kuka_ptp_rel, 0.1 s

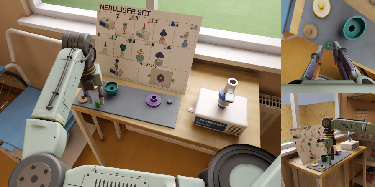R joints -53 94 81 98 -95 -99 163, 745 42 57, 0 0 -100, -47 -88 -1, 30. Torso joints 616. Camera 251 179 647, 53 -37 -77, -61 -79 -4

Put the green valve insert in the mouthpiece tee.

PTP_REL {A1 -0.09, A2 -0.18, A3 0.10, A4 0.27, A5 0.17, A6 0.10, A7 -0.14}
